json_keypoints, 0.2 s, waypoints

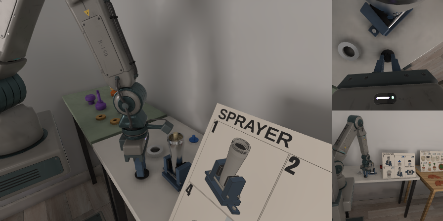R 342 -235 24, 0 1 -100, -61 -79 -1, 19. Base. Camera 176 -656 411, 49 77 -42, 83 -56 -6
{"arm": {"points": [341.8, -235.4, 143.8, 354.1, -219.3, 23.9, 330.2, -250.2, 23.7]}, "base": [0.0, 0.0, 0.000]}

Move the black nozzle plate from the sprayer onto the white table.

{"arm": {"points": [341.8, -235.5, 143.8, 358.0, -214.1, 24.0, 326.2, -255.3, 23.6]}}
